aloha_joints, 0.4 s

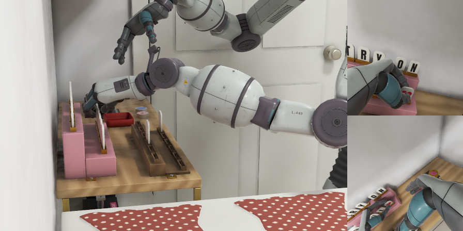R joints 44 44 -29 120 44 -81 107, 676 -154 261, 20 73 -65, 70 -57 -43, 119, tips 21 -14 152, 30 130 154, 6 130 155. L joints 34 13 -27 96 13 -46 67, 792 -19 109, 33 -68 -65, -93 -35 -9, 16, tips 20 -41 153, 30 -75 154, 6 -78 155. Torso joints 538. Base. Camera 791 1537 482, -13 -96 -25, -99 14 -1
[0.601, 0.225, -0.471, 1.668, 0.225, -0.804, 1.174, 0.13, 0.020, -0.041, 0.153, 0.030, -0.075, 0.154, 0.006, -0.078, 0.155, 0.773, 0.760, -0.499, 2.101, 0.770, -1.417, 1.871, 1.00, 0.021, -0.014, 0.152, 0.030, 0.130, 0.154, 0.006, 0.130, 0.155, 0.538, 0.000, 0.000, 0.000]

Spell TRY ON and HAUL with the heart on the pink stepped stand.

[0.614, 0.231, -0.463, 1.700, 0.236, -0.845, 1.174, 0.15, 0.021, -0.039, 0.153, 0.030, -0.077, 0.155, 0.006, -0.077, 0.155, 0.773, 0.760, -0.500, 2.101, 0.770, -1.417, 1.871, 1.00, 0.021, -0.014, 0.152, 0.030, 0.130, 0.154, 0.006, 0.130, 0.155, 0.538, 0.000, 0.000, 0.000]
